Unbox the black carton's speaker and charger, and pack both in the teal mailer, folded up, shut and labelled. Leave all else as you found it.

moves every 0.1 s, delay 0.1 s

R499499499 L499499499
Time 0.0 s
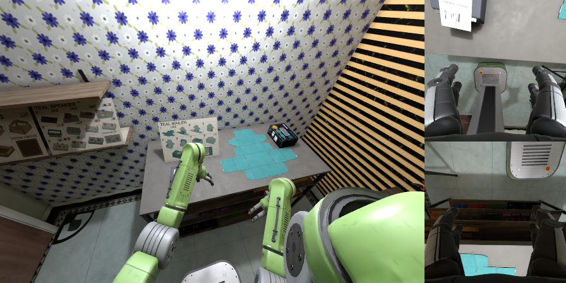C544 R569690316500600500404500472126t518426647i518574647m482574647r482426647e542637244 L483669343500600500596500528126t518574647i518426647m482426647r482574647e463622271

hold
Re500506501 Le500499501
hold
L500500498
R500499499
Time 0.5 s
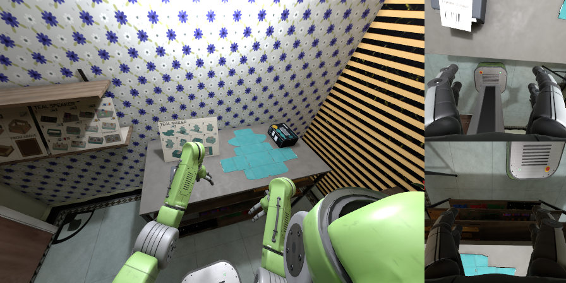C544 R569689316500600500404500472126t518426647i518574647m482574647r482426647e542637245 L483668343500600500596500528126t518574647i518426647m482426647r482574647e463621271

hold
hold
hold
B499497500
B498491499
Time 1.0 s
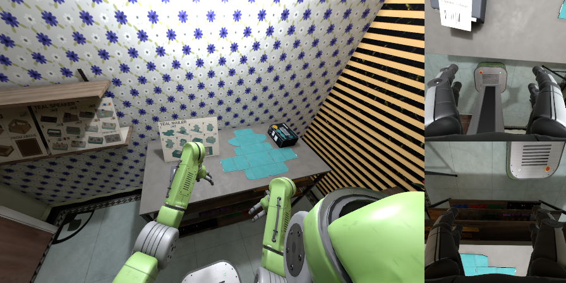C544 R569690316500600500404500472126t518426647i518574647m482574647r482426647e542637245 L483668343500600500596500528126t518574647i518426647m482426647r482574647e463621271

B497483499
B497476499
B495470498
B494463498
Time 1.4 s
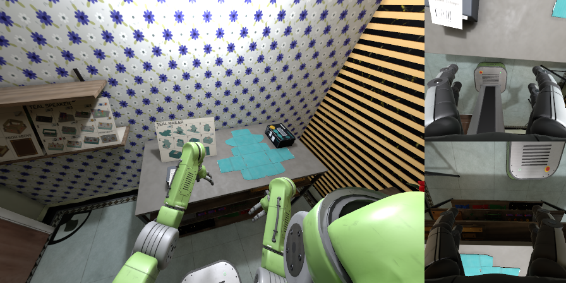C544 R570689316500600500404500472126t518426647i518574647m482574647r482426647e542637245 L484668343500600500596500528126t518574647i518426647m482426647r482574647e463621271

B493457497
L501499499 B492452497
B491448497
B490445497
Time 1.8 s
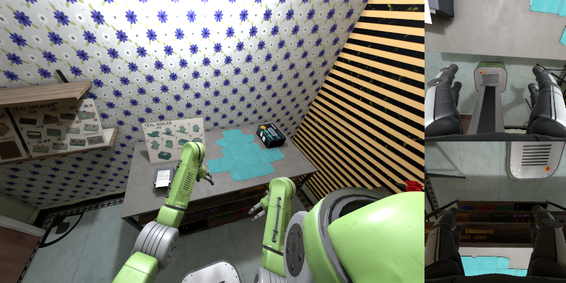C544 R570689316500600500404500472126t518426647i518574647m482574647r482426647e540637244 L483668343500600500596500528126t518574647i518426647m482426647r482574647e461621270

B490441497
B489439496
B489437496
B489437496
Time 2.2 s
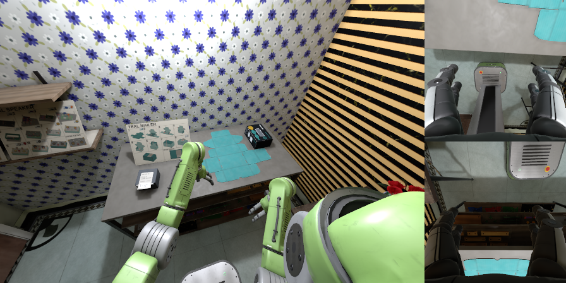C544 R570689316500600500404500472126t518426647i518574647m482574647r482426647e543637245 L483668343500600500596500528126t518574647i518426647m482426647r482574647e464621271

B490437496
B490438496
B490441497
B490444497
